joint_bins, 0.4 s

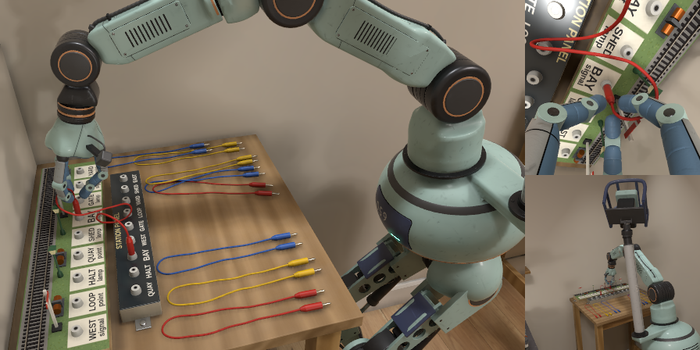R joints 5 43 58 2 56 -6, 674 -53 93, 22 0 -98, 98 0 22, 16, tips 0 -16 147, 14 8 147, -14 8 147. Torso joints 193. Base. Camera 557 744 612, -24 -80 -55, -96 29 0

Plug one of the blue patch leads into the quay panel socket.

128 128 128 128 128 128 53 128 114 128 129 129 128 127 128 128 128 128 128 128
